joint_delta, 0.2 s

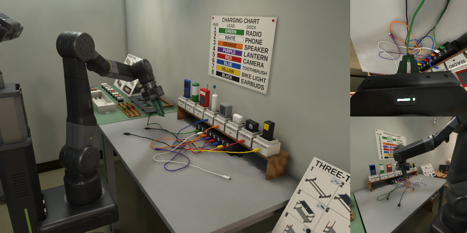R joints -35 12 96 -28 76 101, 457 82 160, 23 -39 -89, 85 52 -1, 9. Torso joints 279. Base. Camera -68 -1038 610, 44 82 -36, 88 -47 1

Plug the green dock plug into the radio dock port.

R540496504490404322491 B500500500
